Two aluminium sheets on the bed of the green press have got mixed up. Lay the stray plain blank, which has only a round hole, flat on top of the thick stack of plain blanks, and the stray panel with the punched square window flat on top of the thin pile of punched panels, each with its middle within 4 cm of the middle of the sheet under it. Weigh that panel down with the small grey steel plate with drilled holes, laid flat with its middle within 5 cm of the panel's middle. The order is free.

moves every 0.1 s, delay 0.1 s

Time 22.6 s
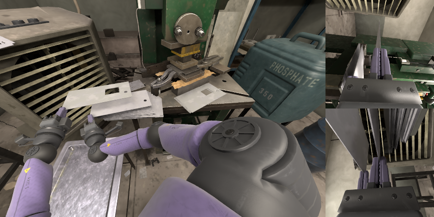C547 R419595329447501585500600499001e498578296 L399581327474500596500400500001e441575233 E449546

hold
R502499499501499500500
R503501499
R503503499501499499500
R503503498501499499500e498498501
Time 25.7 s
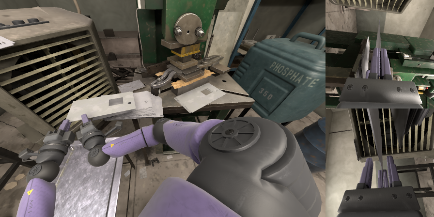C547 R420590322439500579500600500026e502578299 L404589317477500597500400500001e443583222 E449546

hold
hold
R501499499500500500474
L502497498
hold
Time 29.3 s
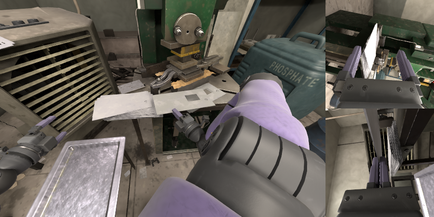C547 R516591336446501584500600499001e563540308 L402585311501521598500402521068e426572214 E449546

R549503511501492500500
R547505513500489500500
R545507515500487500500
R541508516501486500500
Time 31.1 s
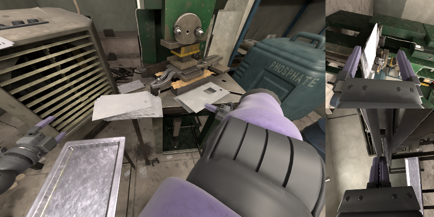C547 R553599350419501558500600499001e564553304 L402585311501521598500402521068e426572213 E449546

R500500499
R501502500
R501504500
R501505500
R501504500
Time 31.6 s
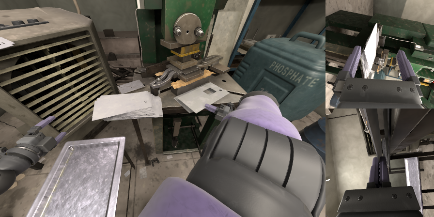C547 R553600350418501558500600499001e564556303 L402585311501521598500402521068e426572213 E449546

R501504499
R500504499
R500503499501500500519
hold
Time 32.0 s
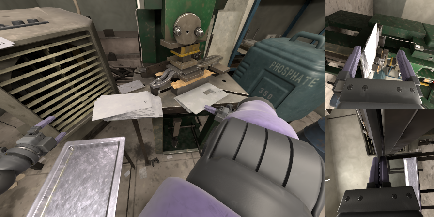C547 R553603350418500558500600499001e563559302 L402585311501521598500402521068e426572213 E449546

hold
hold
hold
hold
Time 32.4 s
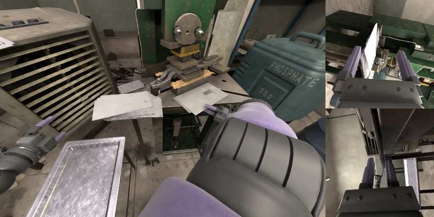C547 R553603351418500558500600500020e563560302 L402585311501521598500402521068e426572213 E449546

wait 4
R499499498
hold
R500499498
hold
hold
R505499493
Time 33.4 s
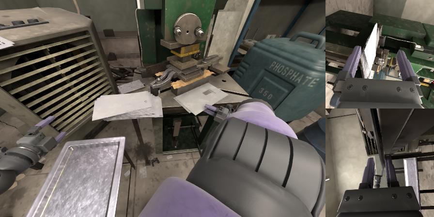C547 R553603350418500558500600500020e563559302 L402585311501521598500402521068e426572213 E449546

R510498488
R510494486501501500500
R508489488502502500500
R501480494503504501500
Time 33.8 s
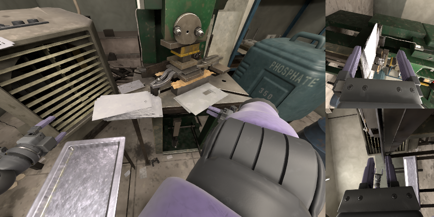C547 R557601345419500559500600501020e565557302 L402585311501521598500402521068e426572213 E449546

R493471499505506501500 L501499499
R483466506505508501500
R475464511505509501480
R468468514502510501500
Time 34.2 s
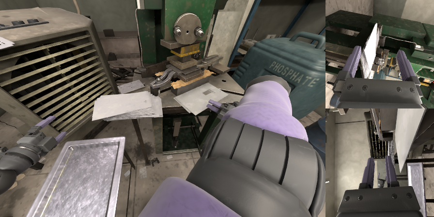C547 R551588348427494568500600508018e564539308 L402585311501521598500402521068e426572213 E449546

R463475516499511501500e497464501
R458482516497512501500
R455487517495513502500
R453490517493513502500
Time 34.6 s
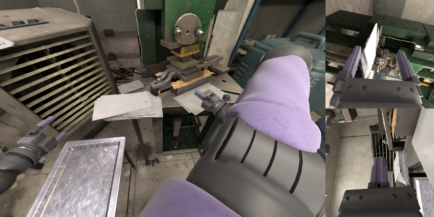C547 R533580356442496581499600504000e563526308 L402585311501521598500402521068e426572213 E449546

R453491517492513502500
R453491516493513502500
R453491516493513502500
R453491516492513502500
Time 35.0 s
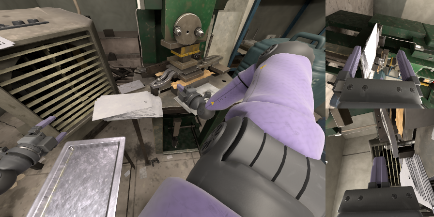C547 R512576364460504592496600493000e562529308 L403585311501521598500402521068e426572213 E449546

R453491516492513502500
R454491516493513503500
R454491516493513503500
R454492516492513502500
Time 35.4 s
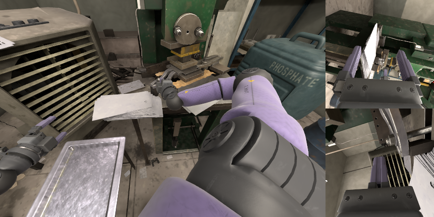C547 R492573372479514597490598484000e554549313 L403585311501521598500402521068e426572213 E449546

R453492516492513502500
R453492515493513502500
R453492514493513502500
R454492513493513503500
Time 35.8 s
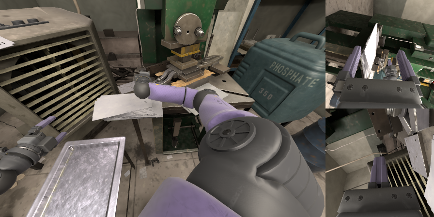C547 R472570380498525597483595475000e527563316 L403585311501521598500402521068e427572213 E449546

R457492512493512503500
R463492509494510502500
R471493506496508501500
R484495502
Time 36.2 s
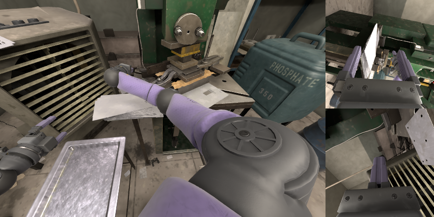C547 R457568385513533593476593470000e500556312 L403585311501521598500402521068e427572213 E449546

R496497498499501500500
hold
R502499498
hold
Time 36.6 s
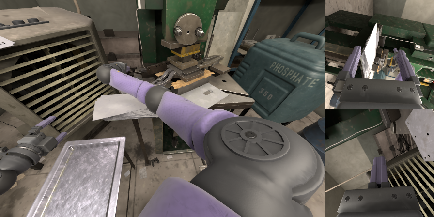C547 R455567386514534593476592470000e497555311 L403585311501521598500402521068e427572213 E449546

hold
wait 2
R503499497
R504499496
hold
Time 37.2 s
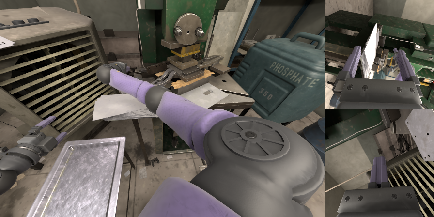C547 R455568385513534593476592470000e498555312 L403585311501521598500402521068e427572213 E449546

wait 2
L501498498
hold
R502498498e497499501 Le497500502
Re497501502
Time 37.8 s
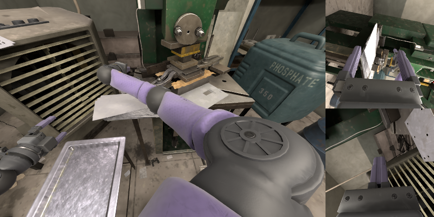C547 R455567385513534593476592470000e498555312 L403585311501521598500402521068e426572212 E449546

R501498497e496503501 Le496503502
Re496504501 Le496504502
R502497498e496506501 L502497498e495505501
Re496507502 Le494505501
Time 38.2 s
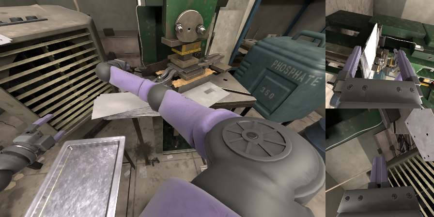C547 R456563385513534593476592470000e499554313 L404581310501521598500402521068e424570211 E449546

Re496508502 Le493506501
Re496509503 Le493507501
Re496509503 Le493508501
R502498498501500500500e496510503 Le492508501
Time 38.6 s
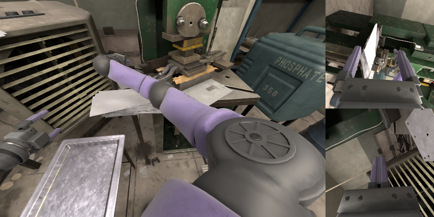C547 R457557384513534593476592469000e500552314 L405575309501521598500402521068e422566209 E449546

R502498498e495511503 Le492508502
Re494511503 Le492510502
Re493511503 Le493511503
Re493511503 Le493511503
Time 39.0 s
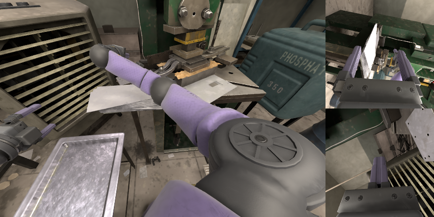C547 R459548382513534593476592470000e501549315 L406566308501521598500402521068e420562206 E449546

Re493510503 Le493512504
Re493511503 Le494513504
Re492511502 Le494513504
Re492510502 Le494513505
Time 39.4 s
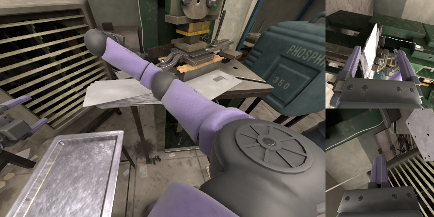C547 R461539381513534593476592470000e502545315 L408557306501521598500402521068e419558205 E449546

Re492510502 Le494513506
Re492510502 Le494513506
Re492509501 Le494513506
Re491509501 Le495513506
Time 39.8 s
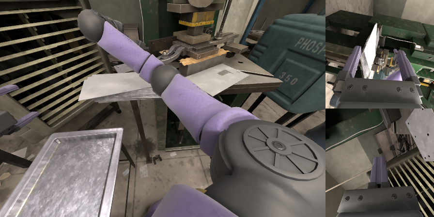C547 R463529379513534593476592470000e502540315 L411547304501521598500402521068e418553204 E449546

Re491509501 Le495512507
Re491508501 Le495512507
Re491508500 L501499499e495512507
R501500498e491508500 Le495512507
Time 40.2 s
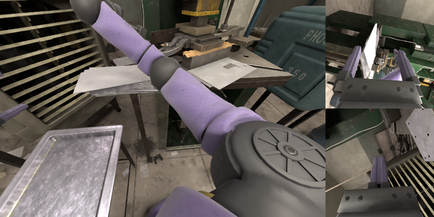C547 R465520377513534593476592470000e502535314 L413538303501521598500402521068e418549204 E449546

Re491508500 Le495512508
Re491507499 Le495512508
Re491507499 Le496511508
Re492505499 Le496510507
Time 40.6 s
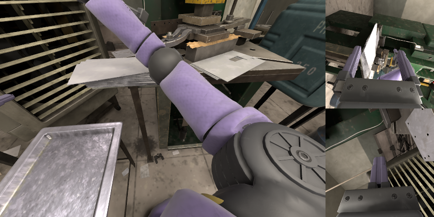C547 R467511375513534593476592470000e502530312 L415529301501521598500402521068e418545205 E449546

R501500498e493504498 L501500499e497508506
Re494504498 Le498507506
Re494503498 L501500499e499506505
Re495503498 Le499506505
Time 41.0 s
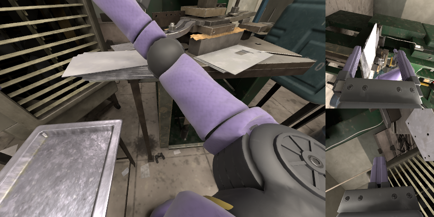C547 R469505374513534593476592470000e502525311 L417523299501521598500402521068e418542205 E449546

R501501499
Re496501498 L501501499e499504504
hold
L501500499
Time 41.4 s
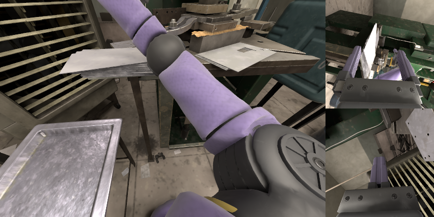C547 R470503373514534593476592470000e502523310 L417521299501521598500402521068e418540205 E449546

hold
hold
hold
E500497
E499479
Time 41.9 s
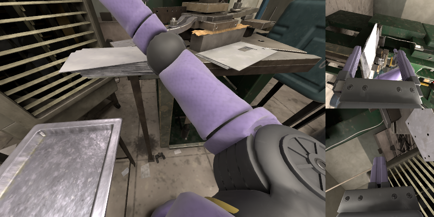C546 R470503373513534593476592470000e502523310 L417520299501521598500402521068e418540205 E449546

E498449
E497417
E497397
E497395
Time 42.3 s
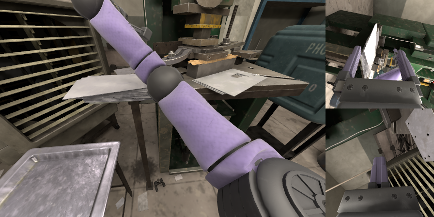C530 R468508371513534593476592470000e501529308 L417526296500521598500402521068e418546202 E449529

E498414
E498447
hold
hold
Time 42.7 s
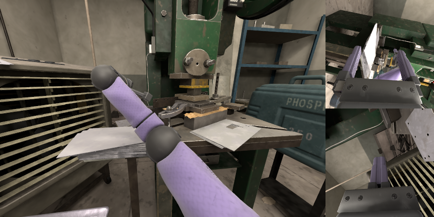C513 R467514370512534593477592470000e501535308 L416532294499521598500402521068e419552200 E448513

hold
hold
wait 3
R502498498500500501500
R502494499502500502500
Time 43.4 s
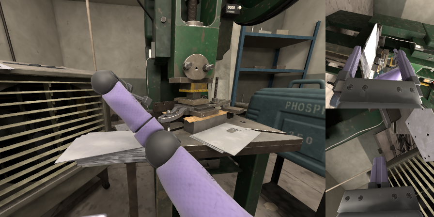C512 R467514370512534593476592470000e500535308 L416532294499521598500402521068e419552200 E448512

R503488499503500504500e493499496 Le501501503
R505484500504501506500e490500493
R508482501505501507500e491499494
R511481502505502507500e490498493
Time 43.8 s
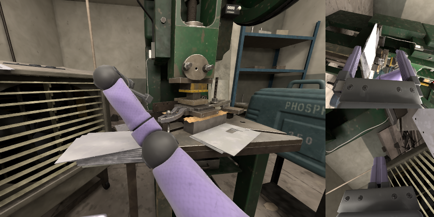C512 R469509371510529595468592475000e498535306 L416533295499521598500402521068e419553200 E448512

R514482504505503508500e489498492 Le500502502
R516487506504504508500e489499492 Le500501502
R519492507503505506500e489499492
R519501509501506504500e488501491
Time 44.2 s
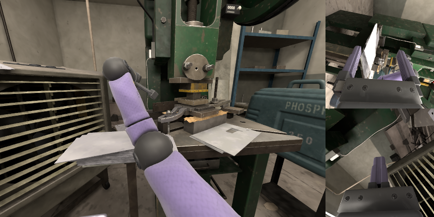C512 R476502374512525596457589482000e494534303 L416533294499521598500402521068e419552200 E448512

R518510510498506502500e488500491
R515518510495506499500e489499490
R512526509494505496500e489501492
R506533508492503494500e490504491
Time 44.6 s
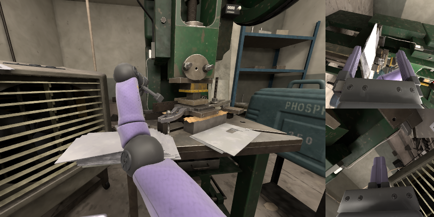C512 R482511380520531593456588480000e489536299 L416533295499521598500402521068e419552200 E448512

R501537506491502492500e491504492
R494539503490499490500e491503492
R491537500491497489500e491503492
R489535498492496489500e493505493
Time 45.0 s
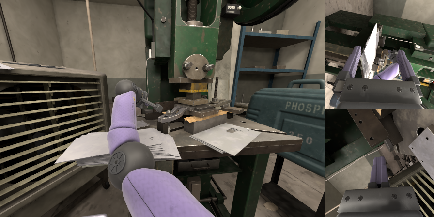C512 R480527382524541588470589467000e484537295 L416532294499521598500402521068e419552200 E448512

R489532496492496490500e495503494
R489527495493495491500e496503496
R490520495495496493500e499504498
R493515496497497495500e499501500
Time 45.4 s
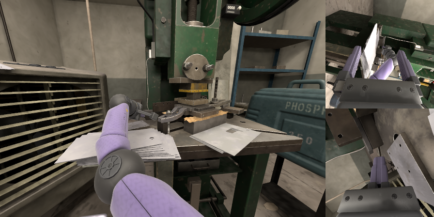C512 R474539381525546585484589457000e482538292 L416533294499521598500402521068e419552200 E448512

R497508497498498498500e501500501
R500502497e503503503 L501499499
R503500497500500500500e502503504
R503500498
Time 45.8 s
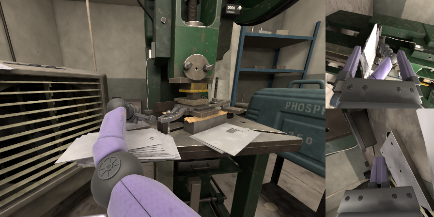C512 R473541381524547585487588455000e481539291 L416533294499521598500402521068e419552200 E448512

hold
R501501499499500500500
R498507502497500501500
R495513504495500502500
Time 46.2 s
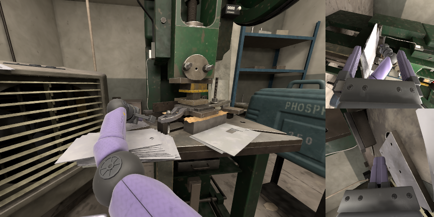C512 R472543382524549584487587453000e483538293 L416533294499521598500402521068e419552200 E448512

R497514502495500501500
R500511499
R501507499500498501500
R501504501501496501500
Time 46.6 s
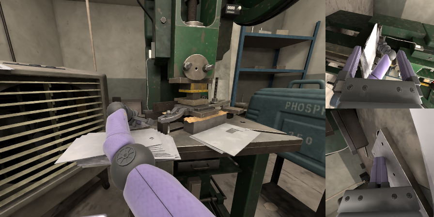C512 R470548384522553582486585449000e486538297 L416533294499521598500402521068e419552200 E448512

R500502504501493500500
R498501509502490499500
R497501512503488499500
R497501512503487500500
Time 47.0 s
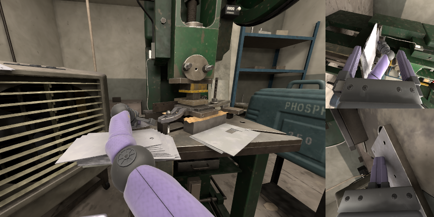C512 R468548388512550586494587450000e486539298 L416533295499521598500402521068e419552200 E448512

R497501511503488501500
R497501510502489500500
R499501507501492500500
R501503508500493500500
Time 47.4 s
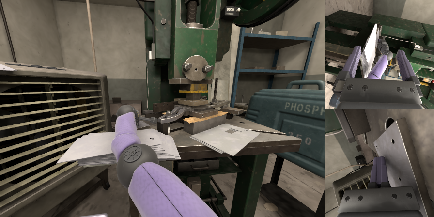C512 R466547392501546589499589454000e488539301 L416533295499520598500402520068e419552202 E448512

R502504508499493500500 L503500503
R502504508
hold
R501504506
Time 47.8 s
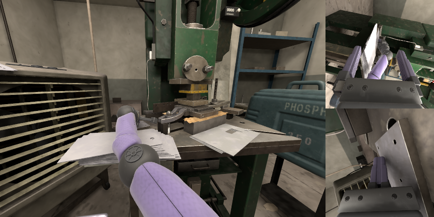C512 R467547393503545589500589455000e489540301 L416533295499521598500402521068e419552202 E448512

hold
L502499500
hold
R500502505
R500498500499493500500
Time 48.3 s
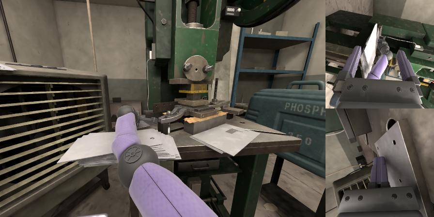C512 R467548392503546589500589454000e488540300 L416533295499521598500402521068e419552202 E448512

R500494494499494497500
R500490486498494494500
R500489480496495492500
R501492481494494489500 L501499498
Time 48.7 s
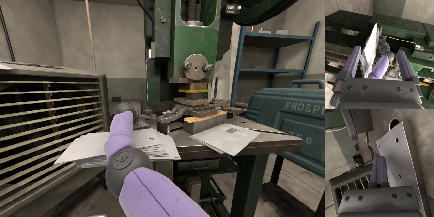C512 R466545387503548588510587452000e483539294 L416533294499521598500402521068e419552200 E448512

R502496483492492487500 L501500499
R503498483491491487500e498489496
R504497483491491487500 L501499499
R505497484492491486500 L501498500
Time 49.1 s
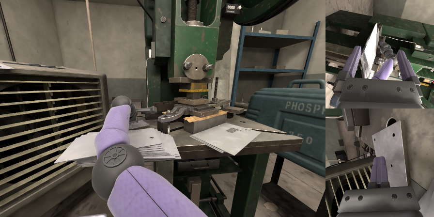C512 R467542380503558581532576444000e482533290 L416532294499521598500402521068e419552200 E448512

R506497485492492486500
R506499486491492487500
R508501488491491487500
R510502491491489488500 L501500499
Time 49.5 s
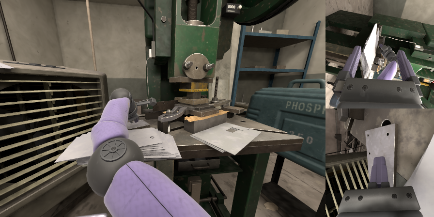C512 R469542375506567574554560441000e482530289 L416531294499521598500402521068e419552200 E448512

R511503493491489489500
R512503493491489490500
R512503493491489490500
R512503494490489489500
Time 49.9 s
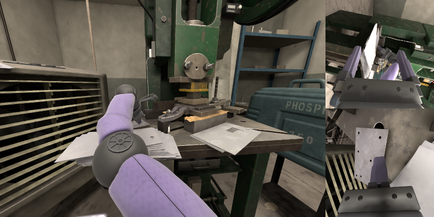C512 R473543372505576564572541445000e484528291 L416532294499521598500402521068e419552200 E448512

R512504494491489489500
R511505495492489490500
R508507496494489491500
R505510497496489492500
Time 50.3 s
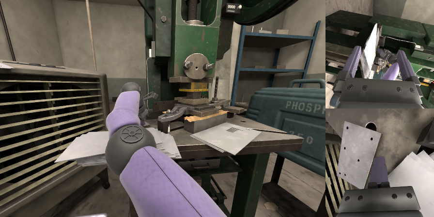C512 R477545371508583556586523455000e487527294 L416532294499521598500402521068e419552200 E448512

R502511499498490493500
R500508504501492495500
R499504508503494497500
R499502510504494499500
